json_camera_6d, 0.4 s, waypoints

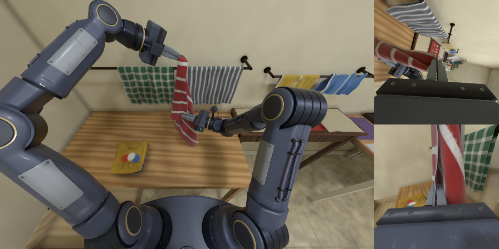R -16 -46 646, -93 -28 24, 37 -70 61, 2. L -40 -255 463, 75 1 66, 48 -70 -54, 2. Base. Head 0 49. Camera 1597, 0 -66 -75
{"right": {"position": [-0.016, -0.046, 0.646], "rotation": [0.000, -0.659, -0.752, 0.372, -0.698, 0.612], "gripper": 0.002}, "left": {"position": [-0.040, -0.255, 0.463], "rotation": [-0.453, -0.719, 0.528, 0.476, -0.695, -0.539], "gripper": 0.002}, "base": [0.000, 0.000, 0.000], "head": [0.000, 0.851]}

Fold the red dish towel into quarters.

{"right": {"position": [-0.016, -0.045, 0.645], "rotation": [0.000, -0.654, -0.757, 0.349, -0.709, 0.613], "gripper": 0.000}, "left": {"position": [-0.040, -0.256, 0.463], "rotation": [-0.453, -0.718, 0.528, 0.476, -0.696, -0.538], "gripper": 0.001}, "base": [0.000, 0.000, 0.000], "head": [-0.002, 0.851]}
